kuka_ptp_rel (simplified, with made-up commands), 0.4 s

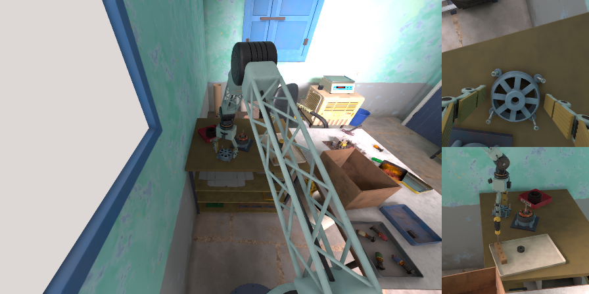R joints -12 60 82 0 38 35, 921 186 31, 0 0 -100, 39 92 0, 131. Torso joints 199. Base. Camera 65 211 837, 75 1 -66, 1 -100 0

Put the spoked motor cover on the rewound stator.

PTP_REL {A1 0.00, A2 0.11, A3 -0.15, A4 0.01, A5 0.10, A6 -0.01}
GRIP(91.3)
